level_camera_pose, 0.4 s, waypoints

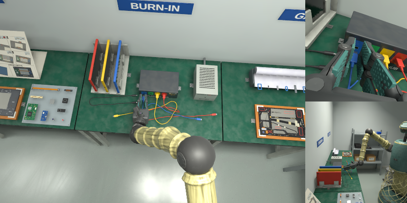R -54 1231 459, 7 35 93, 100 0 -8, 15. Base. Camera 1306, 0 94 34, 100 0 0
R486808365507535593600500492015 B500500500

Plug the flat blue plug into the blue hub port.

R487808368507535593600500493000
